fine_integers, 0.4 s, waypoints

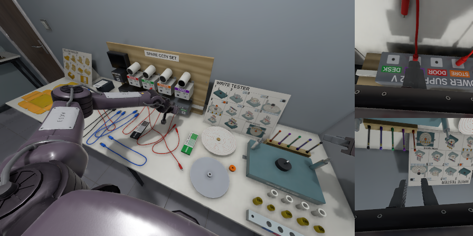R 553 -361 315, 76 20 -61, -26 97 0, 26. L 675 295 94, 66 -1 -75, 3 100 0, 0. Base. Head 24 46. Camera 129 32 658, 63 28 -72, 41 -91 0
55324,-36103,31526,-2865,22169,1444,2626,67508,29514,9449,334,24247,-66,0,0,0,0,4174,8044

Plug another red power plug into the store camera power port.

55342,-36090,31513,-2863,22173,1446,2626,60186,27804,5372,1948,24345,-702,0,6,1,0,4170,8044
